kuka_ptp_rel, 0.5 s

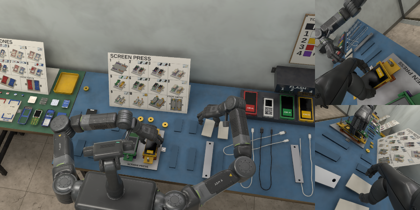R joints 89 52 -70 68 115 -85 -67, 558 -310 51, 0 2 -100, 12 99 2, 56, tips 15 11 125, 23 82 125, 6 83 125, -10 40 66, -21 39 59. L joints 89 27 -76 112 86 -64 -7, 404 -48 51, 9 -2 -100, -1 100 -2, 55, tips 15 -11 124, 23 -81 125, 7 -81 125, -10 -40 62, -21 -40 57. Torso joints 200. Base. Camera -438 -334 1635, 55 15 -82, 19 -98 -6

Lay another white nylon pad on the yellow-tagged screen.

R: PTP_REL {A1 0.02, A2 -0.02, A3 -0.01, A4 0.05, A5 -0.03, A6 0.02, A7 0.07}
R: GRIP(56.7)
L: PTP_REL {A1 1.31, A2 6.15, A3 4.28, A4 -0.04, A5 7.07, A6 -3.41, A7 -6.21}
L: GRIP(60.0)
L: SET_index({index_x 0.0, index_y -2.5, index_z 0.0})
L: SET_middle({middle_x 0.0, middle_y -3.7, middle_z 0.0})
L: SET_ring({ring_x 0.0, ring_y 0.1, ring_z 2.3})
L: SET_little({little_x -0.3, little_y 0.0, little_z 2.1})
